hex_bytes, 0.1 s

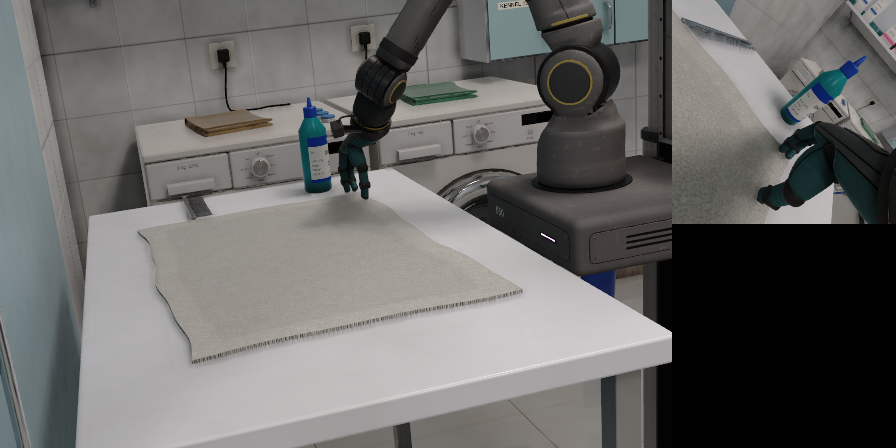R -1 351 1418, 0 100 0, -38 0 92, 50, tips 13 8 105, 18 70 106, 3 71 105. Camera 374, -3 28 96, 99 10 0

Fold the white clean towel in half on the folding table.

7FE7FF826800800800605800800800800800800800800800
